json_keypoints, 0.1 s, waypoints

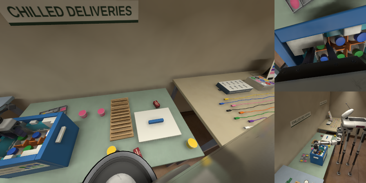R 656 470 164, 0 1 -100, -23 -97 -1, 38. Base. Camera 246 -32 659, 66 -28 -70, -39 -92 0
{"arm": {"points": [656.2, 468.0, 284.1, 663.1, 498.0, 164.5, 649.7, 441.1, 163.8]}, "base": [0.0, 0.0, 0.000]}

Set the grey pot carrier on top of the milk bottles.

{"arm": {"points": [656.8, 467.6, 345.3, 662.8, 497.7, 225.7, 649.7, 440.7, 225.0]}, "base": [0.1, -0.5, 0.000]}
